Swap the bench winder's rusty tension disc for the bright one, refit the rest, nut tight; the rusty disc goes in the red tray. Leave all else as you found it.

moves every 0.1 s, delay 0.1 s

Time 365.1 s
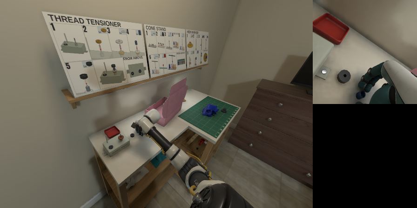C532 R481646395500600500440500580032t514522624i525569626m507569625r490542560l478540555e543619314 E452528

Rm500502501
hold
R500493499r500500502l501500501
R500485499
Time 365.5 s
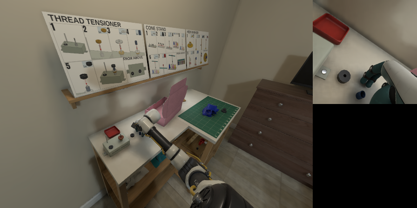C532 R481646395500600500440500580044t515517624i524577626m507577625r490540564l478540558e543619314 E452528

R499475498500499500500
R497469495500498500500r500501501l500499501
R491464489500493500500
R483461482500486500500
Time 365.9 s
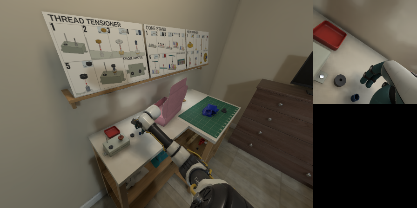C532 R480638394500600500439500579044t515517624i524576626m507576626r490540566l478540558e544617317 E452528

R474461474500479500500
R468465467500474500500
R464472463500472500500
R464479463499471500500
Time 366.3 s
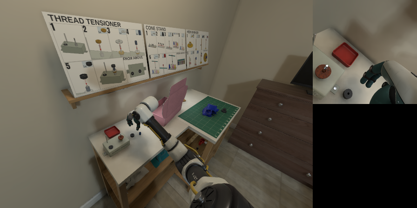C532 R471623385500600501421500561044t515517624i524576626m507576626r490540566l478539559e539614321 E452528

R468489468499475500500
R475498475500480500500
R484507483500487501500
R493513491500494501500
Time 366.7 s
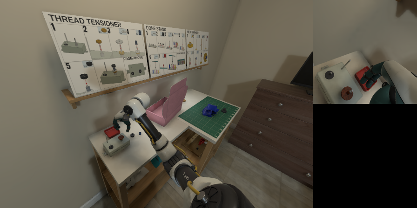C532 R458618372500600501404500529044t515517624i524576626m507576626r490540566l478539559e526616320 E452528

R498517496499498500500
R500519498
R500518499500500500500
R500517499
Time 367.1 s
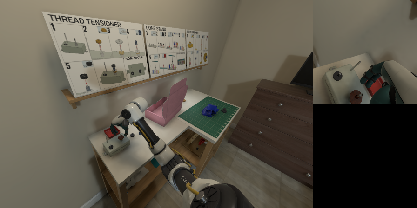C532 R456625370500600500403500523044t515517624i524576626m507576626r490540566l478539559e526619317 E452528

R500511499
hold
hold
hold
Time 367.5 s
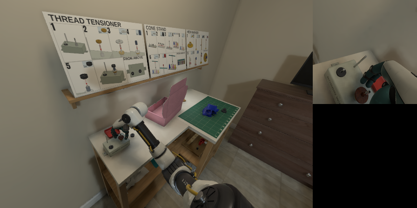C532 R456631370500600500403500524044t515517624i524576626m507576626r490540566l478539559e527621315 E452528

Rt500505500i500494500m500494500
R499498499
Rt500505500i500494500m500494500
Rt500504500i500494500m500494500
Rt500504500i500494500m500494500
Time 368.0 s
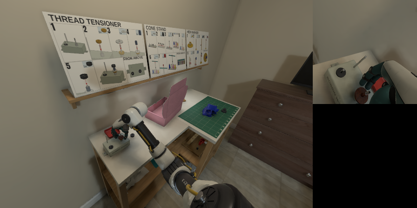C532 R456631370500600500403500524034t515522624i524571626m507571626r490540566l478539559e526621315 E452528

Rt500504500i500494500m500494500
Rt500499500i500494500m500494500
Rt500504499i500498499m499498499l501500500
Rt500509498i499497499m499497498r500500497l501500498
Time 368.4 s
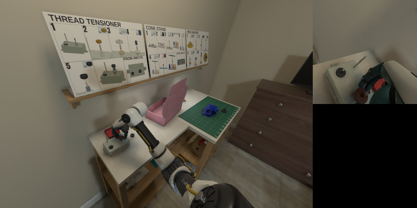C532 R456631370500600500403500524027t515523625i524565626m507565626r490540566l478539559e526621315 E452528

Rt501511498
R500495499t501511498i499495499m500496498r500500497l501500497
R500488499r500500497
R500482498t500507499i500495499m500496499r500500497l501501498
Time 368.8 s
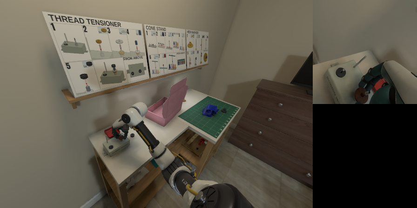C532 R456631370500600500403500524026t515525624i524566626m506565625r490540564l479539557e526621315 E452528

R500478498t500506499m500497499r500500497l500500498
R500476499i499496499r500500497l500500498
R500475499t501507499r500501498l500501498
R499475500
